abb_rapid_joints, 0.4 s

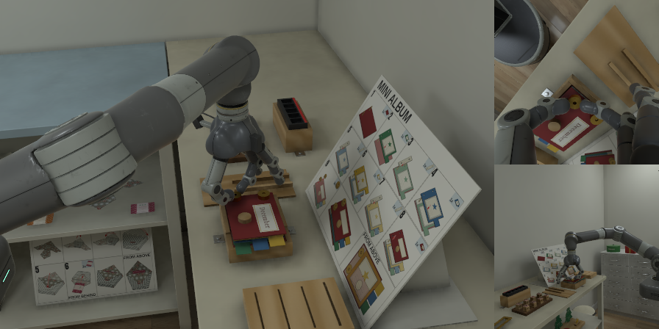R joints 17 62 83 89 -93 102 -11, 571 291 64, 0 0 -100, 66 75 0, 15, tips 0 -23 159, 30 100 173, 0 15 161, -30 101 173. Torso joints 655. Base. Camera 612 -726 746, -1 86 -52, 100 0 -3
MoveAbsJ [17.2,61.6,83.3,89.4,-93.0,101.8,-11.3], vmax, fine, tool0;
g_MoveTo 15.2;
Set_thumb [0.0,-23.1,158.5];
Set_index [30.3,100.3,173.2];
Set_middle [0.0,15.3,160.6];
Set_ring [-30.3,101.4,173.5];
Set_torso [655.0];
Set_base [0.0,0.0,0.0];

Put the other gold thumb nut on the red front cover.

MoveAbsJ [17.5,62.0,83.7,89.5,-93.5,102.1,33.6], vmax, fine, tool0;
g_MoveTo 0.5;
Set_thumb [0.0,-19.8,157.0];
Set_index [30.3,100.7,173.1];
Set_middle [0.0,10.6,158.0];
Set_ring [-30.3,101.6,173.4];
Set_base [0.2,0.0,0.0];
